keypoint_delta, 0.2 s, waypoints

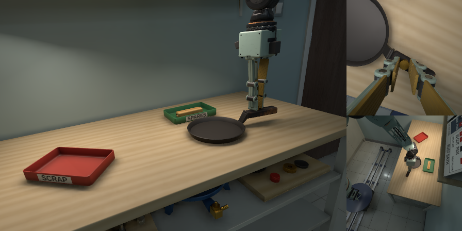R 281 231 702, 0 100 0, 79 0 61, 23. Camera 1115, -3 34 94, 100 8 0

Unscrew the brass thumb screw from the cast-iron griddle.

R500500500492500494507500506
